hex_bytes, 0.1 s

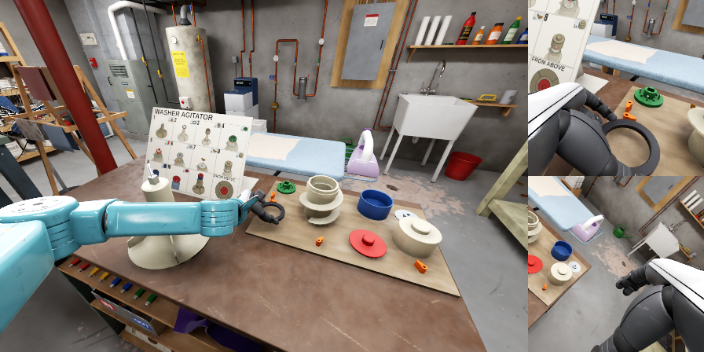R 439 22 68, 0 100 0, 31 0 95, 96, tips 15 -12 123, 21 106 124, 4 106 125. L 11 398 450, 69 67 28, 37 0 -93, 54, tips 16 2 124, 15 -91 125, 6 -44 66. Base. Head 18 32. Camera 443, 0 53 85, 100 0 0

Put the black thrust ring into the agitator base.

80080080080080080000080080080080080080080080080081E7F57BE7EB80081396E800800800800800800800800800800800800800800
